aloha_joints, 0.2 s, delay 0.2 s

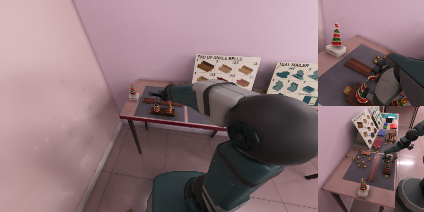R joints -19 2 122 13 34, 529 191 90, 5 37 -93, 99 -14 0, 0, tips 18 36 105, 20 54 107, 6 44 70. Torso joints 476. Base. Camera 20 173 580, 70 0 -71, 0 -100 0
[-0.325, 0.039, 2.133, 0.233, 0.591, 0.00, 0.018, 0.036, 0.105, 0.020, 0.054, 0.107, 0.006, 0.044, 0.070, 0.476, 0.000, 0.000, 0.000]

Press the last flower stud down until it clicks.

[-0.324, 0.053, 2.143, 0.214, 0.590, 0.00, 0.021, 0.056, 0.093, 0.023, 0.035, 0.094, 0.006, 0.044, 0.066, 0.476, 0.000, 0.000, 0.000]
